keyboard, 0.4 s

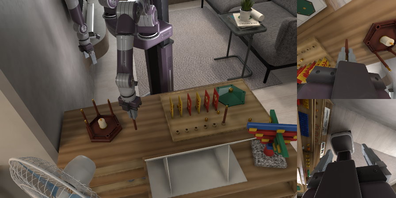R -466 826 1260, -1 100 0, -64 -1 77, 94. L -158 826 739, 1 100 0, -89 1 45, 11. Base. Camera 996, -7 70 71, 100 10 0

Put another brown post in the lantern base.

L> a94 f1 s8 e1 x11
